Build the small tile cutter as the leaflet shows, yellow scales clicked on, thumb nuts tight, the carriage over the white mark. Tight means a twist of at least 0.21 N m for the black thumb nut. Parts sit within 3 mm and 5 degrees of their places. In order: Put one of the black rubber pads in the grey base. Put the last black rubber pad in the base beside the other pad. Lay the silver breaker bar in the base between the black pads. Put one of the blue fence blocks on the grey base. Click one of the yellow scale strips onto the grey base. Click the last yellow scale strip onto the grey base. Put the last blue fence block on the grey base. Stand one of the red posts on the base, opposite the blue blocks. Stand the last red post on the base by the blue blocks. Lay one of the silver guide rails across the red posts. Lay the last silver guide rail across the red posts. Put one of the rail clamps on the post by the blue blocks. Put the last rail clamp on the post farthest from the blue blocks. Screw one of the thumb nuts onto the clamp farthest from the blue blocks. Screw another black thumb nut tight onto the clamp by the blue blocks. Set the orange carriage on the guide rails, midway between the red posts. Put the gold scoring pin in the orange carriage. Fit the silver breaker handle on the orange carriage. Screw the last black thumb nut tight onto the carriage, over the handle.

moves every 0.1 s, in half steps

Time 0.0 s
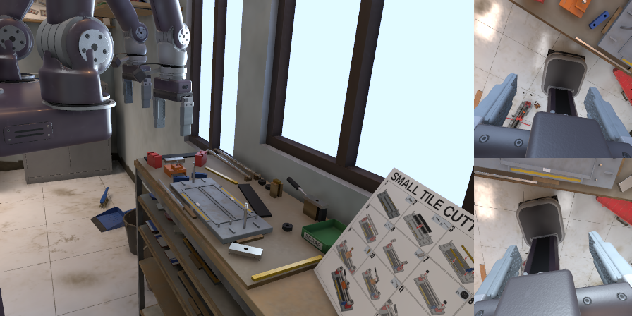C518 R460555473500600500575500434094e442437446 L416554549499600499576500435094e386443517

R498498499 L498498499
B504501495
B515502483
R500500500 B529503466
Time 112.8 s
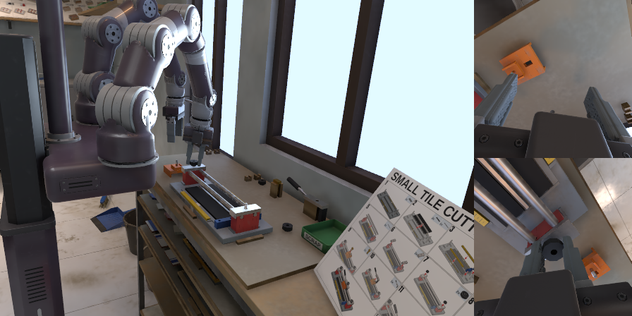C518 R468599536487599503401487507028e462488493 L442592585500600499511501599094e420477553

R503498495489568503500
hold
hold
hold
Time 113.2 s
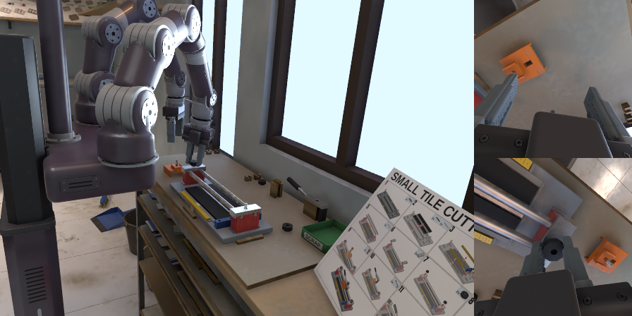C518 R468599536487599502405487527027e462488493 L442592585500600499511501599094e420477552

R503498495499500502516 L499498497500500500460
L499498497500500500460
L499498497500500500460
L499498497
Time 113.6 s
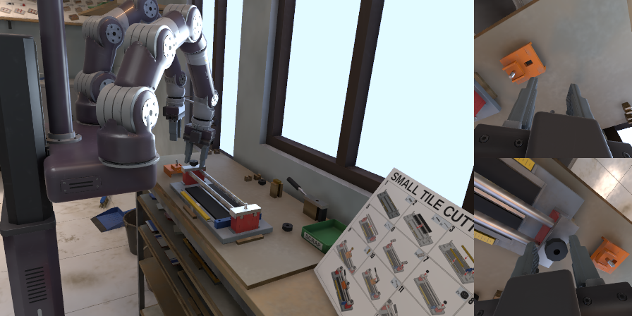C518 R468599536486599502405486527043e462488493 L443592585500600499511501599042e420477553

hold
hold
R499486497
R499464497
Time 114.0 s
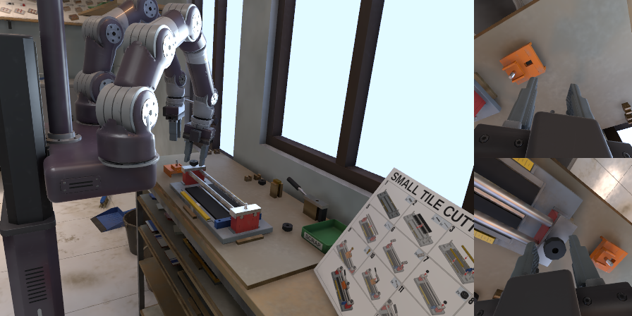C518 R468597536486599502405486527043e462488493 L443592585500600499511501599042e420477553

R510456487501494498500
R527464472501486498500
R546476455502476497500
R563488442502468497500
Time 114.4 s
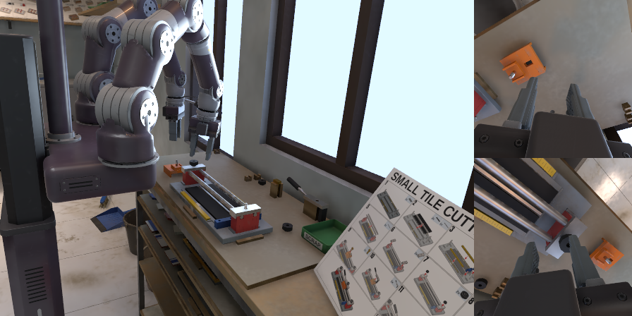C518 R475590530488599502402487515043e464482487 L442592585500600499511501599042e420477553

R572498435503464495500 L504498489502502501500
R573504431503462495500 L512496470502506501500
R573506429503460495500 L522496448500512500500
R573508429503460495500 L532494431500518500500
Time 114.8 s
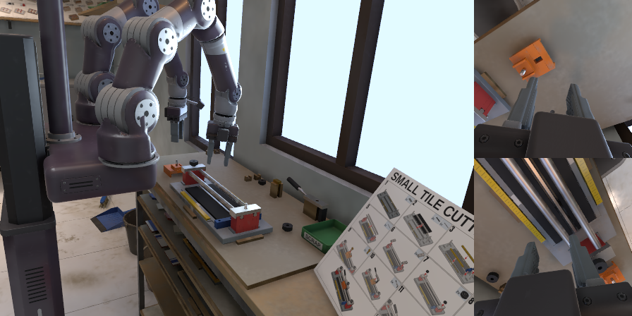C518 R491591516490599502401490487043e471480480 L446591578499600500517500599042e421476549

R573512429503462495500 L539494419500522500500
R574514430501462494500 L541494411498524499500
R574514430501460494500 L543494407498524499500
R573514431501460494500 L543494407498524499500
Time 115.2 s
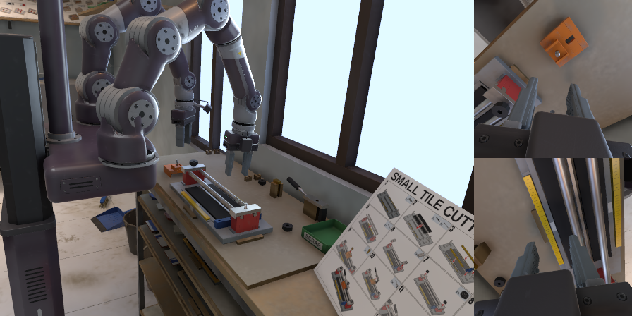C518 R506594502493600502409494460043e480481474 L455590560499600501534500594042e425474540

R573516431501462494500 L542494409498524499500
R574516430501462494500 L541496411498524499500
R573516431499460493500 L537496418498522499500
R573518431499460493500 L532494428498518499500
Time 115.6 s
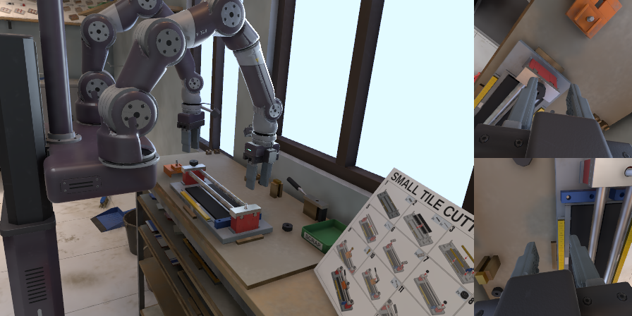C518 R522598488496600501424498436043e489484467 L464590543499600501549499587042e429473531

R573518431498462495500 L524496445497514498500
R573518433498462495500 L516496463497510498500
R567518439498464495500 L508498482
R557516448498470495500
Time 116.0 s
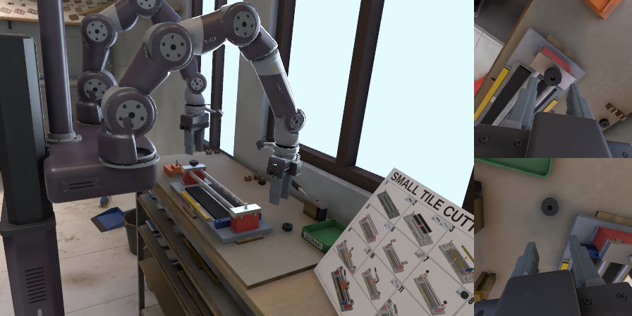C518 R537602475498600501443499418043e497489460 L467589537500600500553500584042e431473527

R543512457500476496500
R527506472499484497500 L498498499
R515502486499492497500
hold
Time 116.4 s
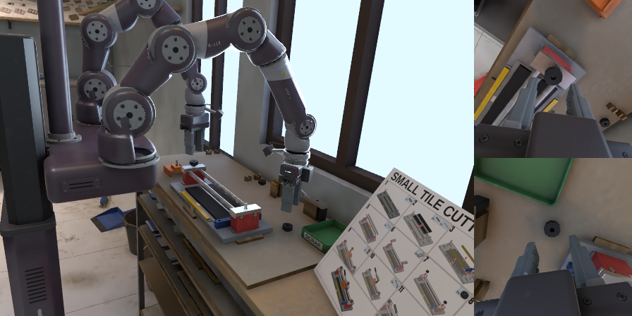C518 R542603470500600501451501413043e501492456 L467589536500600500554500584042e431473527

hold
hold
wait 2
R497498501 L496500502
R496498502
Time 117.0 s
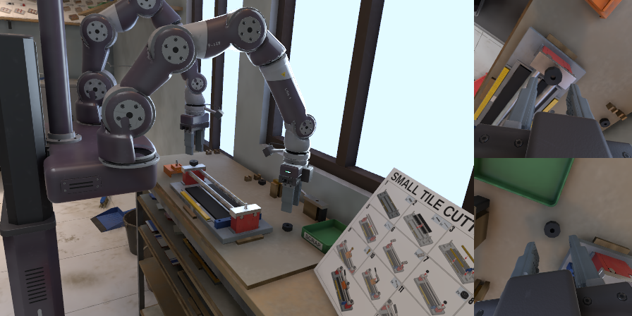C518 R542603470500600501451500413043e501492456 L467589537500600500554500584042e431473527

hold
hold
L498498499
R498502499500500500507 L498502499
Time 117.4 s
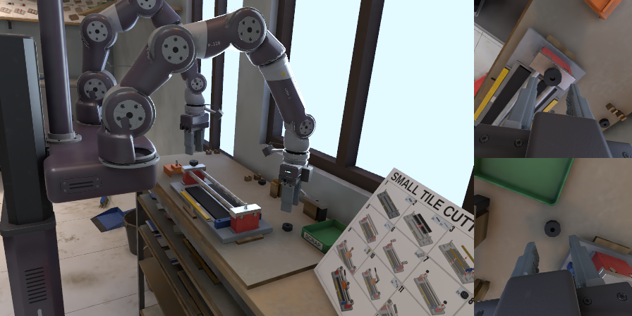C518 R542603470500600501451500413046e501492457 L467590537500600500553500585042e431473527

R498520499 L498518499500496500500
R498540499 L498538499501492503500
R499552502 L498544499
R499554502 L497538501500496500500
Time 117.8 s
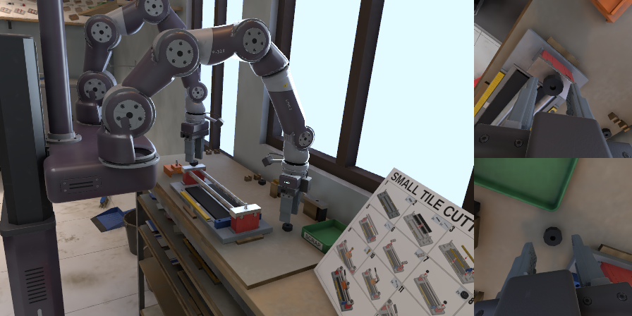C518 R542612471499600500451500413050e504497458 L467597537498600500550501586042e436477528

R497546501 L497522501
R498536499499498497500 L496508500
R497522498
R497510501 L498500499
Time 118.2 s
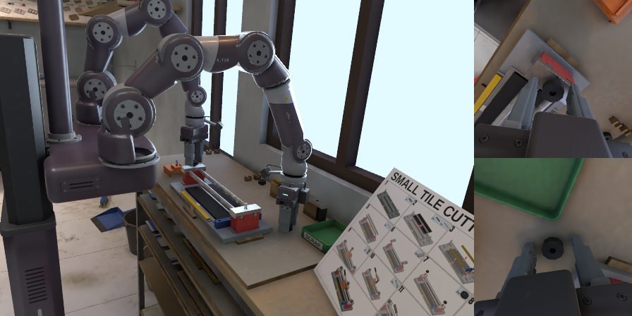C518 R542619470500600500452500412050e507503459 L467599537499600500550501587042e437479529

hold
hold
R498498499
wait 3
R498498499500500500460 L497498501500500500460
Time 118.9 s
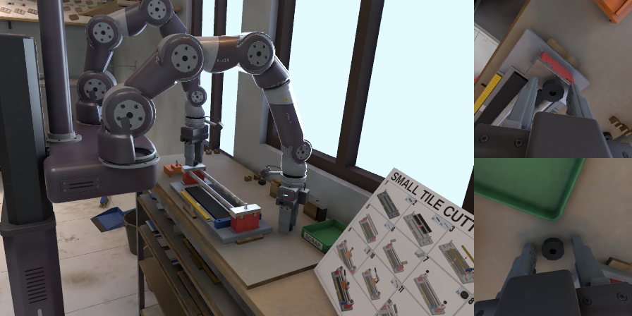C518 R542619470500600500452500412050e507503459 L467599537499600500550501587042e438479529

R498498499500500500460 L497498501500500500460
R497498501500500500460 L498498499500500500464
R497498501500500500490
R497488501500500500490 L498498499500524500500
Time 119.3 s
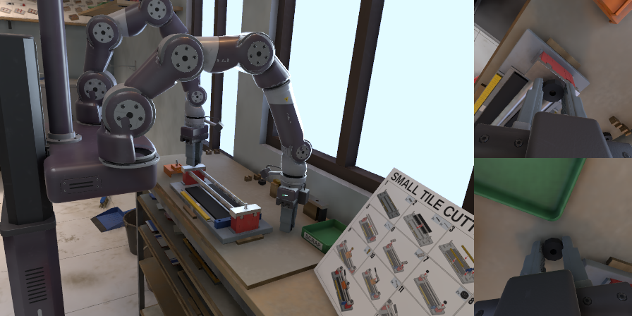C518 R542619471500600500452500412027e507503459 L467599537499600500550501587029e438479529

R498470499500498500490 L498498499500566500500
R492448498500486500500 L498498499500600500500
R482432495500468500500 L498498499500610500500
R474430492500450500500 L498498499500612500500
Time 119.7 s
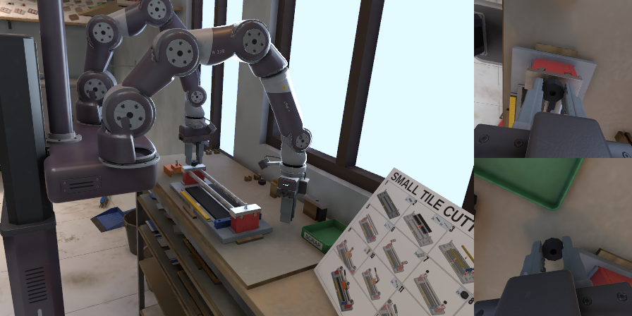C518 R541610470501600500462501408027e503495457 L467599537499600500591501542029e438479529

R466438490499434502500 L498498499500612500500
R463450488499426502500 L498498499500612500500
R463462488499426502500 L498498499500612500500
R463470488499426502500 L498498499499612502500
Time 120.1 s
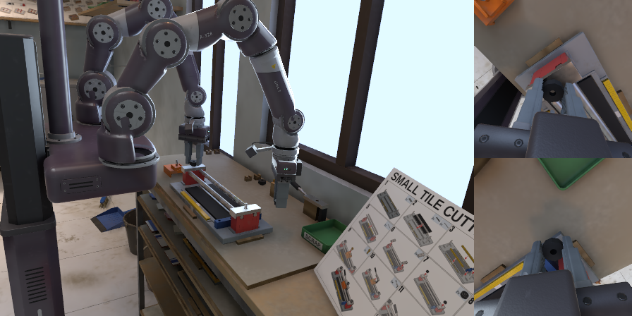C518 R534599468501600500511500401027e496485455 L467599537499600500593501463029e438479529

R463474488499424502500 L498498499499612502500
R463476488500424500500 L498498499500612500500
R463480488500426500500 L498498499500612500500
R463484488499426502500 L498498499500612500500
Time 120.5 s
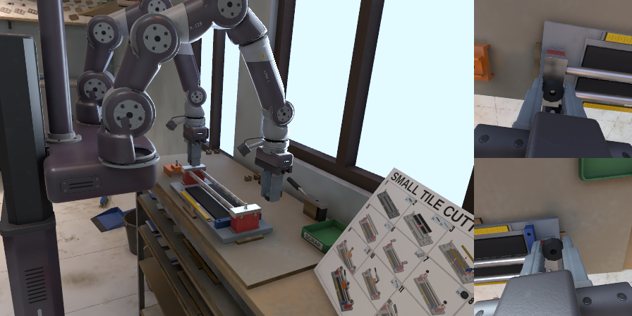C518 R526595466501600501561500421027e490480453 L467599537499600500537500407029e438479529

R463486488499426502500 L498498499500612500500
R463488488500426500500 L498498499500612500500
R463488488500426500500 L498498499500612500500
R464490486497428501500 L498498499500612500500
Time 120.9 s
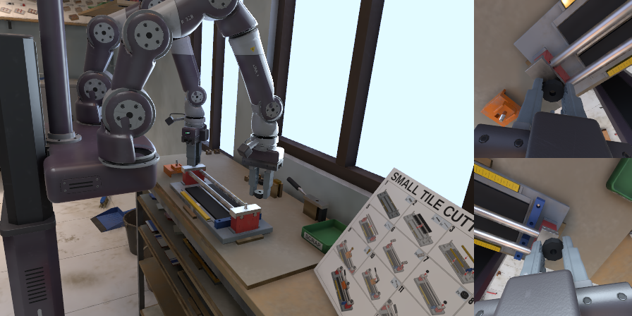C518 R519592463500600501593500464027e485476451 L467600537499600500458499409029e438479529

R466494487498432499500 L498498499500610500500
R469498489500438500500 L498498499500612500500
R473500491500448500500 L498498499500612500500
R481500494500462500500 L498498499500612500500
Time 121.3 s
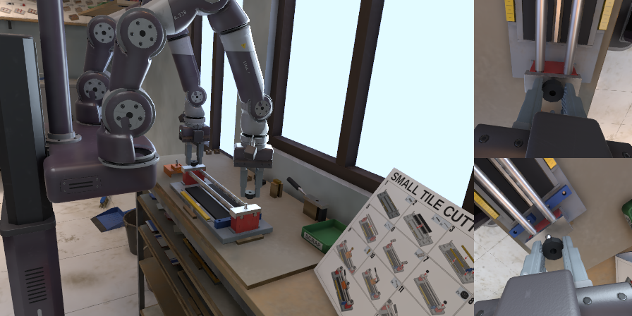C518 R513592461501600500600499508027e481474450 L467600537499600500405499468029e438479529

R486502497499476502500 L498498499500612500500
R492502498499488502500 L498498499500612500500
L498498499500612500500
L498498499500612500500
